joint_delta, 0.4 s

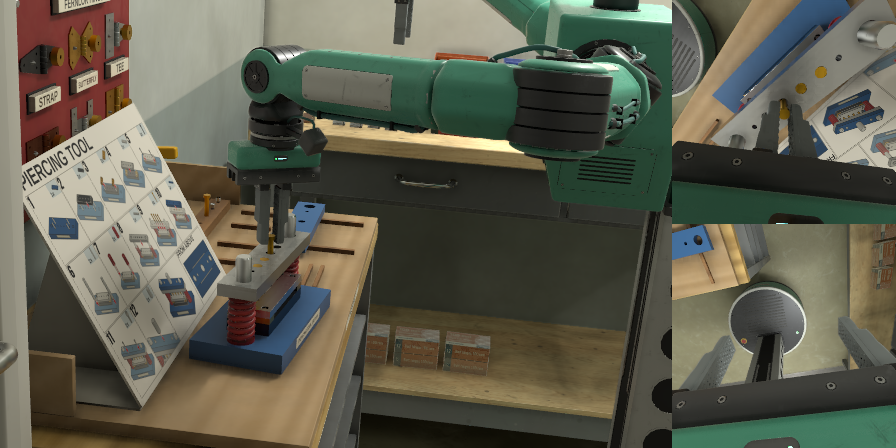R joints 119 51 -86 123 -59 101 -104, 409 -202 341, 0 1 -100, 0 -100 -1, 110. L joints 121 77 -121 108 -85 87 -28, 503 474 152, 0 2 -100, 85 53 1, 10. Torso joints 615. Base. Camera 253 1670 566, 13 -94 -31, -99 -16 6

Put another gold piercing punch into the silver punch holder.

R499499499498499500499500 L488499496499495488499490 B500500500
